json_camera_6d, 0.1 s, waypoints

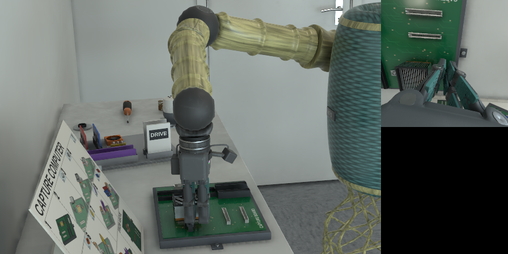R 14 183 1263, 3 95 31, -12 31 -94, 7. Camera 626, -3 -95 -31
{"arm": {"position": [0.014, 0.183, 1.263], "rotation": [0.992, 0.007, -0.124, -0.120, 0.312, -0.943], "gripper": 0.007}}

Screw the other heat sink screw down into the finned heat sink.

{"arm": {"position": [0.007, 0.190, 1.252], "rotation": [0.544, 0.244, -0.803, -0.839, 0.196, -0.508], "gripper": 0.000}}
